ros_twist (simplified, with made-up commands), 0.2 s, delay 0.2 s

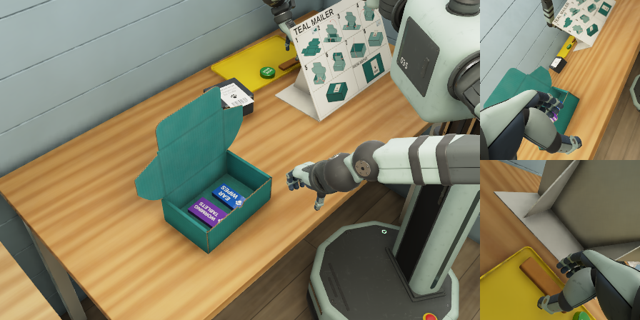R 202 -609 46, -1 0 -100, -47 88 0, 56, tips 13 5 105, 18 74 106, 4 74 105, -11 74 102. L 415 172 198, 1 -4 -100, -26 96 -4, 55, tips 12 -6 104, 18 -73 105, 3 -73 105, -10 -73 102. Base. Camera 711 843 1010, -15 -70 -70, -98 21 0

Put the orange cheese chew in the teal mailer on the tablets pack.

right_twist: {linear: {x: 0.000, y: 0.001, z: -0.031}, angular: {x: 0.00, y: 0.00, z: 0.00}}
right_gripper: {position: 0.025}
right_thumb: {thumb_x: 0.000, thumb_y: 0.027, thumb_z: 0.000}
right_index: {index_x: 0.000, index_y: -0.034, index_z: 0.000}
right_middle: {middle_x: 0.000, middle_y: -0.035, middle_z: 0.000}
right_ring: {ring_x: 0.000, ring_y: -0.039, ring_z: 0.000}
left_twist: {linear: {x: 0.000, y: 0.000, z: 0.000}, angular: {x: 0.00, y: 0.00, z: 0.00}}
left_gripper: {position: 0.055}
left_thumb: {thumb_x: 0.000, thumb_y: 0.000, thumb_z: 0.000}
left_index: {index_x: 0.000, index_y: 0.000, index_z: 0.000}
left_middle: {middle_x: 0.000, middle_y: 0.000, middle_z: 0.000}
left_ring: {ring_x: 0.000, ring_y: 0.000, ring_z: 0.000}
cmd_vel: {linear: {x: 0.000, y: 0.000}, angular: {z: 0.00}}
